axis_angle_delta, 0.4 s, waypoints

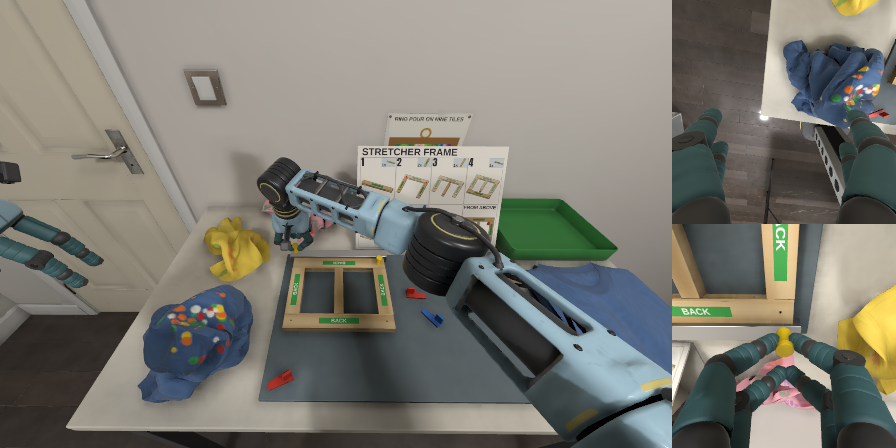R 600 29 894, 23 -3 -97, 13 99 0, 5, tips 18 -10 130, 19 11 131, -19 7 130, -19 -4 131. L 399 373 1082, 0 0 -100, 0 -100 0, 112, tips 19 66 131, 19 -66 131, -19 -66 131, -19 66 131. Base. Camera 137 -9 1357, 74 -11 -66, -14 -99 0

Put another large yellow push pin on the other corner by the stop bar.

right position: 0.1 -0.1 -2.6; rotation: 0.57 -0.63 0.53 0.5; gripper: 0.0; thumb: 0.0 0.7 -0.3; index: 0.0 -1.2 -0.5; middle: 0.0 -1.2 -0.5; ring: 0.0 1.2 -0.6
left position: 0.0 -0.1 0.0
base: 0.0 0.0 0.0
